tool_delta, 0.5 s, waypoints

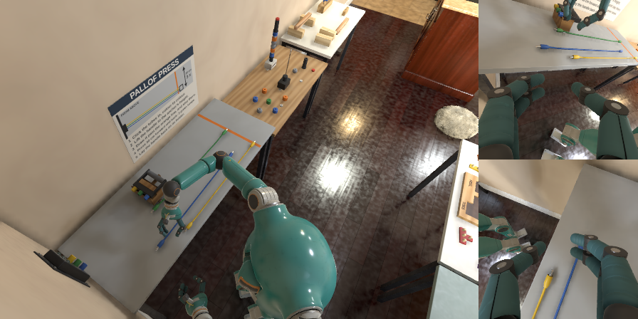R -257 1228 454, -7 87 -49, -99 -1 12, 36, tips 0 -27 146, 12 26 146, -12 26 146. L -152 1242 243, -37 52 77, 76 -30 57, 40, tips 0 29 145, 12 -28 146, -12 -28 146. Base. Camera 1405, 4 81 58, 100 -4 0

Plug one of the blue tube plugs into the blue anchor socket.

R500500500500500500499t500500500i500500501m500500501 L500500500500500500501t500500500i500500500m500500500 B509516514
